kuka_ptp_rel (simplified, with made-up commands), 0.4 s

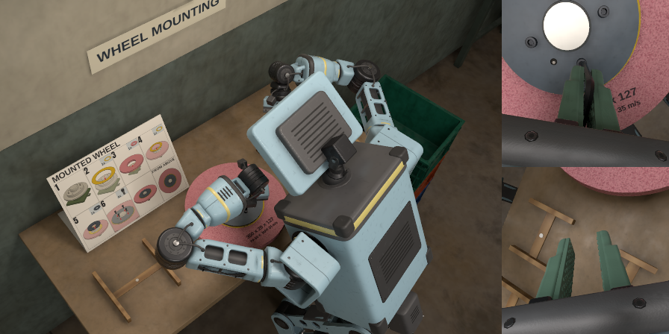R joints 122 52 -79 106 -53 93 -56, 423 -183 203, -36 41 -84, 88 46 -16, 24. L joints 131 39 -86 139 -87 82 -124, 348 91 166, 17 -18 -97, -72 -69 1, 6. Torso joints 369. Base. Camera -183 931 1733, 31 -49 -81, -79 -61 6

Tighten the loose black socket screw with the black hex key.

L: PTP_REL {A1 0.72, A2 -1.09, A3 -0.40, A4 -1.48, A5 -1.33, A6 1.44, A7 8.85}
L: GRIP(0.0)
